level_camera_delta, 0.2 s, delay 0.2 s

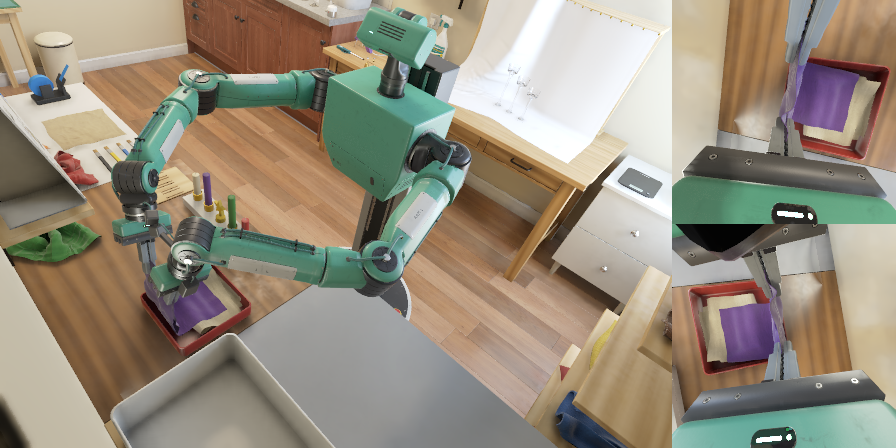R -322 767 628, 12 90 -41, -70 -21 -68, 2. L -255 781 560, -33 94 4, 69 21 69, 2. Base. Camera 1727, 10 67 74, 99 -14 0

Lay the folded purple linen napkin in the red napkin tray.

R514521514499499501498 L513520513499499501498 B500500500
